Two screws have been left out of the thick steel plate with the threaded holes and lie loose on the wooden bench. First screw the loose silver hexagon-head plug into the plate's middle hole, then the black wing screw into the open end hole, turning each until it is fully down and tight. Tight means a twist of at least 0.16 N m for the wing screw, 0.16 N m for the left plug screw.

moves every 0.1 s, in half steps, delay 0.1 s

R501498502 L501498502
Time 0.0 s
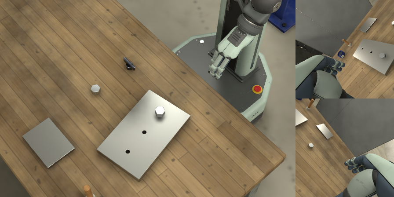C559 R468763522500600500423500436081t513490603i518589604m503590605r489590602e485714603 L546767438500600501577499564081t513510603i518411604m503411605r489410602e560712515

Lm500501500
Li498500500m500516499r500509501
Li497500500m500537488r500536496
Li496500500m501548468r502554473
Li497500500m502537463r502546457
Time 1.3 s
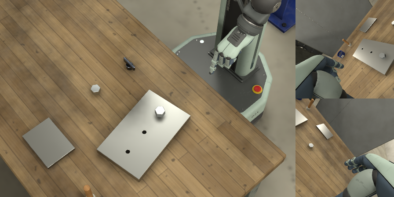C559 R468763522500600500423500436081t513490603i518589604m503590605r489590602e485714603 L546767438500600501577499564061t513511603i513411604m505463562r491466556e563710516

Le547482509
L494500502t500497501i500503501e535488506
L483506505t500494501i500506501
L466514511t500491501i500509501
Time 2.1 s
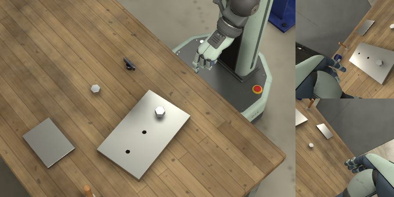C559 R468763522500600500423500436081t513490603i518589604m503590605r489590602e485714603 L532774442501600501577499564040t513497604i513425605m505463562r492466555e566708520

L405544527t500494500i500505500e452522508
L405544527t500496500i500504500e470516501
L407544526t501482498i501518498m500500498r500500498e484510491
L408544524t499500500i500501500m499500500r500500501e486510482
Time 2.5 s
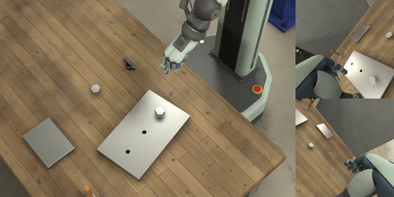C559 R468763523500600500423500436081t513490603i518589604m503590605r489590602e485714603 L510784447501600501577499564029t513490604i513432605m505463562r492466555e557712522

L406544524t499502500i499497500m500500501r500500501e481512475
L406546524t499507501m500500501r500500501e477518468
L406546524t500503500e473524464
L409548525498500501500e467530461
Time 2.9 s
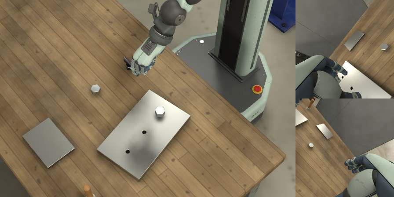C559 R468763522500600500423500436081t513490603i518589604m503590605r489590602e485714603 L489795453501600501577499564028t512488605i513433605m505463563r492466556e553715516

L409548525e462536459
L409548525499500503500e457546457
L411550525e450558466
L416550523e444566479
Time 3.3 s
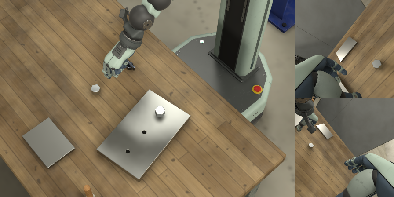C559 R468763523500600500423500436081t513490603i518589604m503590605r489590602e485714603 L468806458500600501577499564028t512489604i512432605m505463562r492466556e545723507

L426548521e448566484
L444540516e460558486
L466530511e473544487
L485520506e485528489
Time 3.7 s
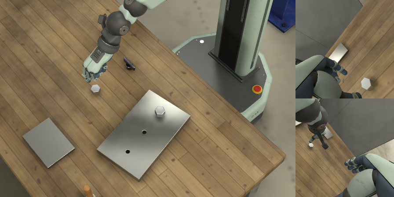C559 R468763523500600500423500436081t513490603i518589604m503590605r489590602e485714603 L453816462500600501577499564028t512489604i512432605m505463562r492466556e534737504

Le493514492
L502500499
hold
hold
hold
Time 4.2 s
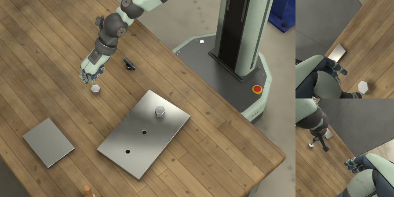C559 R468763523500600500423500436081t513490603i518589604m503590605r489590602e485714603 L451818462500600500577500564028t512489604i512432605m505463562r492466556e533740502

hold
L505498502
hold
L504498500
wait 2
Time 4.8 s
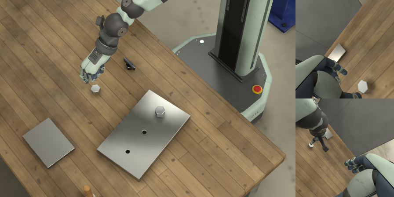C559 R468763523500600500423500436081t513490603i518589604m503590605r489590602e485714603 L452818462500600500577500564028t512489604i512432605m505463562r492466556e533739502

L500522496500498500500t500498500i500501500
L500546489t500495500i500504500
L499558492500498500500t501484498i501515498m500500498r500500498
L500556494t500499500i500502500m500500499r501500500
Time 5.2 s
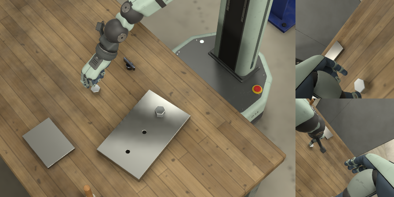C559 R468763523500600500423500436081t513490603i518589604m503590605r489590602e485714603 L452825461500600500576500565025t513486604i512435605m505463562r492466556e531743501

L502544499m500500501r500500501
L503530501m500500501r500500501
L503514501
hold
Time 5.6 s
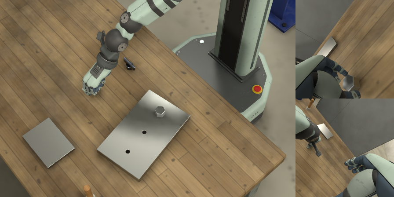C559 R468763523500600500423500436081t513490603i518589604m503590605r489590602e485714603 L451834461500600500576500566023t512486604i512436605m505463562r492466556e529749500

hold
Lt500497500i500501500
Lt500494500i500504500
hold
Lt500495500i500505500
Lt500496500i500504500
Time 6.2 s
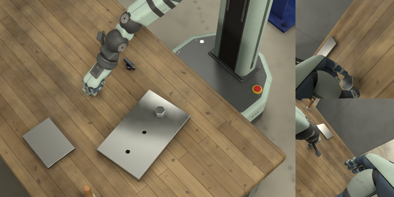C559 R468763523500600500423500436081t513490603i518589604m503590605r489590602e485714603 L451834461500600500576500566018t512482604i513438605m505464562r492466556e529749500

Lt500496500i500504500
Lt500499500i500504500
Lt500497499
Lt501489497i502511497m500500498r500500498
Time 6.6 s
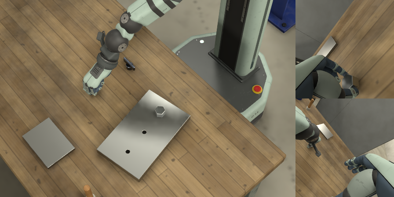C559 R468763523500600500423500436081t513490603i518589604m503590605r489590602e485714603 L451834461500600500576500566014t513479605i513441605m505464562r492466556e529749500

Lt502481494i503518494m500500497
Lt502480493i503520493r500500497
Lt502479493m500500497
Lt502480494m500500497r500500498
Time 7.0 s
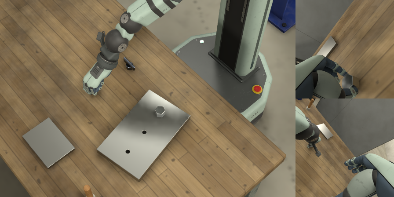C559 R468763523500600500423500436081t513490603i518589604m503590605r489590602e485714603 L451834461500600500576500566012t513478604i513443605m505463560r492466554e529749500

Lr500500498
Lm500500497r500500498
L503496501
L504490500498498501500m500500498r500500498
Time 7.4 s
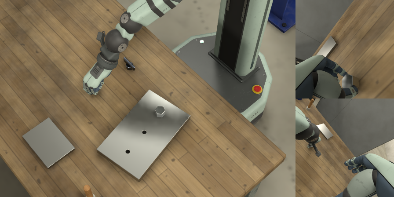C559 R468763523500600500423500436081t513490603i518589604m503590605r489590602e485714603 L451834461500600500576500566012t513478604i513443605m505463557r492466551e529749500

L504480500498492501500m500500498r500500498
L506468498500482500500e501494504
L512452491500470500500e504488505
L522440480500458500500m500499499r500499499e504484509
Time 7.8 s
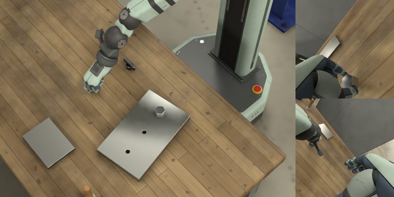C559 R468763523500600500423500436081t513490603i518589604m503590605r489590602e485714603 L452830460500600500571500571012t513477604i513443605m505463554r492466549e529747501

L540436465501446502500
L555440450501438502500
L565450435500434500500
L570466431500434500500r500499499
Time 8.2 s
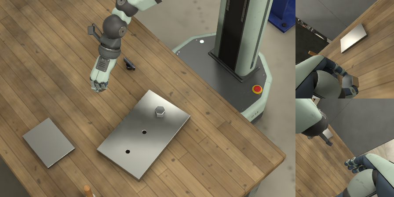C559 R468763523500600500423500436081t513490603i518589604m503590605r489590602e485714603 L459817453499600500538500593012t513477604i513443605m505462553r492465548e531742502

L571482431500434500500
L574492427499434498500
L574502427500434500500
L573510430500436500500
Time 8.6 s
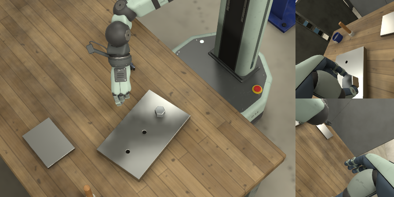C559 R468763523500600500423500436081t513490603i518589604m503590605r489590602e485714603 L475812436500600500487500599012t513477604i513443605m505462553r492464547e529748500

L564520438500442500500
L550528452500452500500
L535530473500464500500
L520524490499476498500
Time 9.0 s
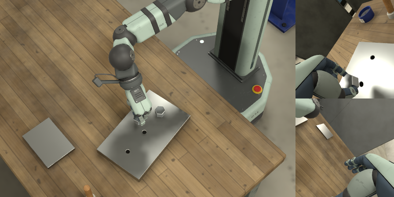C559 R468763522500600500423500436081t513490603i518589604m503590605r489590602e485714603 L488817422500600500446500584012t513477604i513443605m505462553r492464547e527766493

L510512498
L505504502500498500500
hold
hold
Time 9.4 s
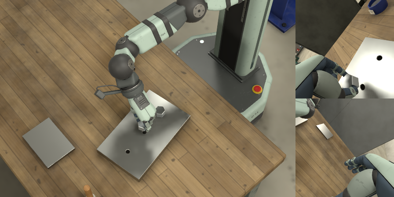C559 R468763523500600500423500436081t513490603i518589604m503590605r489590602e485714603 L490820420500600500437500577012t513477604i513443605m505462553r492464547e527771491

L505516502
L508532503
L508530503
L505518502
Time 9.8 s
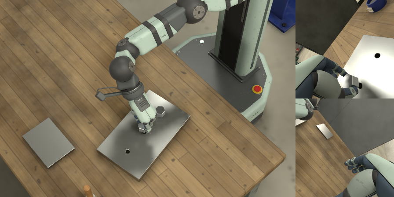C559 R468763522500600500423500436081t513490603i518589604m503590605r489590602e485714603 L490824421500600500437500577012t513477604i513443605m505462553r492464547e527773491

L503512503
L503508503
hold
hold
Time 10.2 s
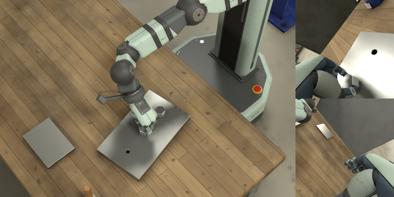C559 R468763522500600500423500436081t513490603i518589604m503590605r489590602e485714603 L490828421500600500437500577012t513477604i513443605m505462553r492464547e527775490

hold
hold
L503500501499516503500t502478492i503521492
L506500498500534500500t503477492i504523492
L508500499501548497500t503476491e520418486
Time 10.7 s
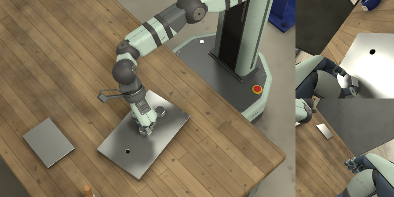C559 R469763523500600500423500436081t513490603i518589604m503590605r489590602e485714603 L490828421499600500444500583012t512477604i512443605m505462553r492464547e527773491

L506500500501556497500
L502500499499566498500
L502500499499582498500
L503500501500594496500t506474490
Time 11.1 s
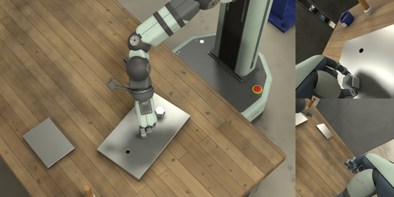C559 R468763523500600500423500436081t513490603i518589604m503590605r489590602e485714603 L491828421502600500487501599012t511478604i518445605m505462553r492464547e535753486

L501500502500598494500
L501500504500600494500
L501500504498600494500
L501502504495600493500t506475491i499523491
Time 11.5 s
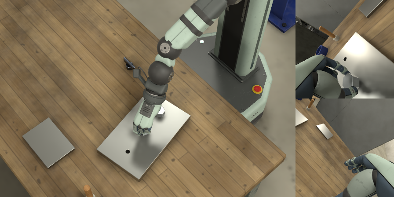C559 R469763522500600500423500436081t513490603i518589604m503590605r489590602e485714603 L491828421505600496559500581012t512477604i518444605m505462553r492464547e550740478

L502502506493600494500
L503502507494600496500
L505500507495600498500
L505500507495600498500t507475491i499523490
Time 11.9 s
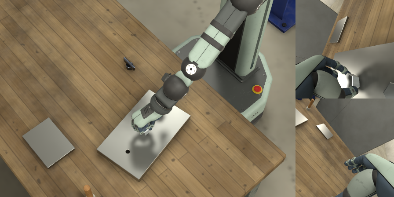C559 R469763522500600500423500436081t513490603i518589604m503590605r489590602e485714603 L490827421501599488598501518012t513477604i518444606m505462553r492464547e559741470

L503498507493600499500
L504498509494594500500
L506498510496574500500t509474490i494523489
L510496509497548499500
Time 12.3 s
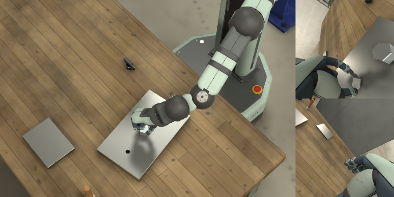C559 R468763522500600501423500436081t513490603i518589604m503590605r489590602e485714603 L490827420490598486586501449011t511478604i525447605m505462553r492464547e561756462

L509496507499522498500t511474490
Li503521493
Lt505476491
R501498504 L505496507
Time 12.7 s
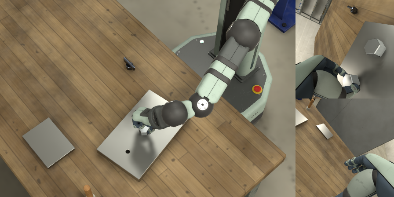C559 R468763522500600500423500436081t513490603i518589604m503590605r489590602e485714604 L490827420488598486577500436011t518476604i513443605m505462553r492464547e560766460

Lt501485495i501516495
L504500509t500497499i499505499
L504500509501496497500t500501500i499501499
L501502508501494497500t501502500i501500500
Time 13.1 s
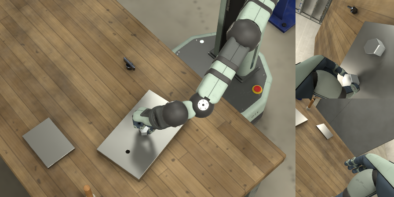C559 R468763522500600500423500436081t513490603i518589604m503590605r489590602e485714604 L491827421488598486577500436012t518476604i512441606m505462553r492464547e561766460

R501500502 L500504504500492500500
L497504503500484500500t500501500i501500500
L498502505502472499500t500504500i500497500
L498498505502452499500t498509500i500493500m500501503r500501503
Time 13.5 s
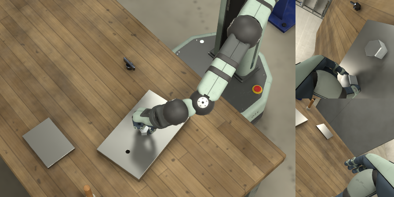C559 R469763522500600500423500436081t513490603i518589604m503590605r489590602e485714603 L490829421490599486583500444015t519479604i513440605m505462553r492464547e561764460

L499496503504430499500t495509500i500495500m500501506r500502505
L501496502508412499500t495505500m500501507r500502505
L500496500511404500500t496501500r500501505
L499496498512400502500m500500504r500500504e488456530
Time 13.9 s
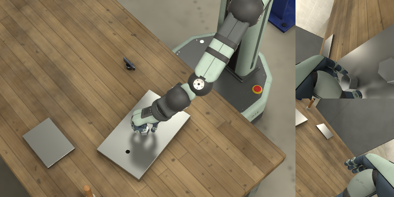C559 R468763522500600500423500436081t513490603i518589604m503590605r489590602e485714603 L490829421499599489600501498025t514487604i513435605m505464559r492466552e560748466

L502498499512400504500
L502498499514400507500
L502498499513398512500
L503498501510398515500
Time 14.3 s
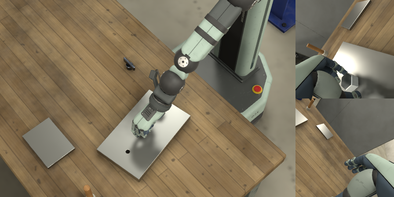C559 R468763522500600500423500436081t513490603i518589604m503590605r489590602e485714603 L491828421500600500573500569024t513486604i513435605m505464562r492466555e557740473

L503498503508400514500
L503498503506398515500
L503498503501398514500
L503500503498398512500
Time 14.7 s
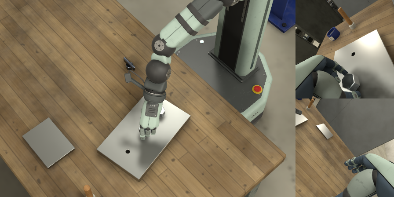C559 R468763522500600500423500436081t513490603i518589604m503590605r489590602e485714603 L491828421488599500503500600024t513486604i513435605m505464562r492466555e548741479

L501500504499404507500
L500502506500426504500
L500502506499446503500e448578538
L503500503498454501500e455584537
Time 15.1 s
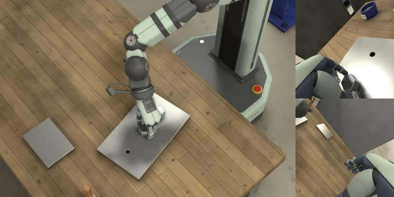C559 R468763522500600500423500436081t513490603i518589604m503590605r489590602e485714603 L491829421486599490443500582024t513486604i513435605m505464562r492466555e533755486

L501496504501456502500
L498498505501456502500
L497500508500458500500
L503498507501472497500
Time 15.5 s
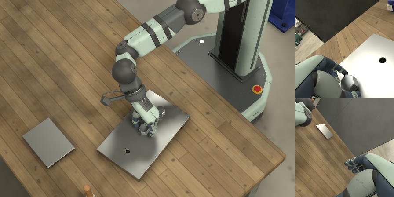C559 R468763523500600500423500436081t513490603i518589604m503590605r489590602e485714603 L490829421489598486418499557024t513486604i513435605m505464562r492466555e526775491

L510496503502488499500
hold
hold
L505498502
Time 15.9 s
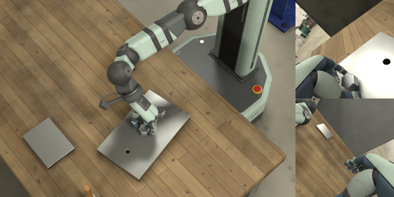C559 R468763523500600500423500436081t513490603i518589604m503590605r489590602e485714603 L491828421492599486413500550024t513486604i513435605m505464562r492466555e527779490

hold
hold
Le499490503
Le498482505
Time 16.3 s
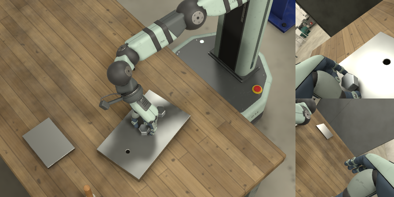C559 R468763522500600500423500436081t513490603i518589604m503590605r489590602e485714603 L491829421492599486413500550024t513486604i513435605m505464562r492466555e527779490

Lt500498500i500502500e497486503
L504498500498502501500t500495500i500505500
hold
L504498500500496500500t500496500i500505500
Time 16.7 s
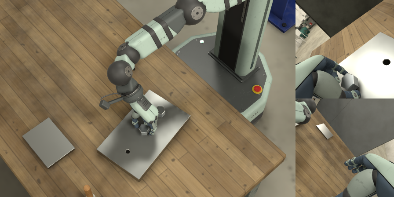C559 R468763523500600500423500436081t513490603i518589604m503590605r489590602e485714603 L491828421491598485414500550021t513484604i513438605m505464562r492466555e526775491

L505498502500492500500t500496500i500505500
Li500505500
L503500503500500500500t500497500i500505500
L503498503500502500500t500499500i500502500
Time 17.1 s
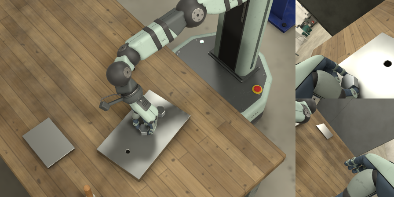C559 R468763522500600500423500436081t513490603i518589604m503590605r489590602e485714603 L491828421492599485412500547015t513480604i513442606m505464562r492466555e527777490

L503498503500506500500t500489497i501513496m500500499r500500499
L505500502500516500500t501478493i503522491m500500497r500500497
L507500501500530500500t502473490i504527488
L506498500500546500500m500500497
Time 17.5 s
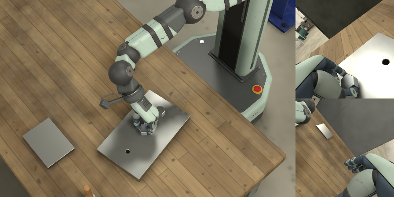C559 R468763522500600500423500436081t513490603i518589604m503590605r489590602e485714603 L491829420490599486417500555012t513479604i512445605m505464560r492466554e526774492

L508498499499560498500t502473490m500500497r500500498
L506498498499578498500t503473490i501526489r500500498
L503498497500592496500t504473490m500500497r500500498
L503498497501600493500
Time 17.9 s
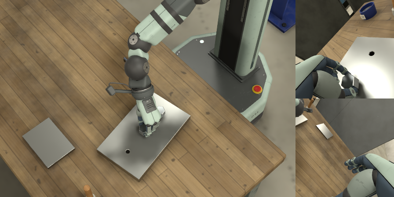C559 R468763523500600500423500436081t513490603i518589604m503590605r489590602e485714603 L491829421486599493456500590012t512478604i517445605m505464557r492466551e532753491

L501498497503602490500t505473490i501526488m500500497r500500498e547448477
L501500497499600487500
L500500500496600484500
L501500502491602484500m500499499r500499498
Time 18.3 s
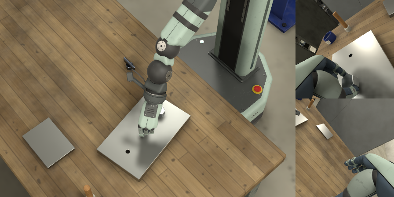C559 R468763522500600500423500436081t513490603i518589604m503590605r489590602e485714603 L490829421493600502531500595012t516478604i512444605m505464554r492466549e543739486

L501500502490602487500
L501500504489602487500
L502500506485602489500
L502500506484602493500t499474490r500499499
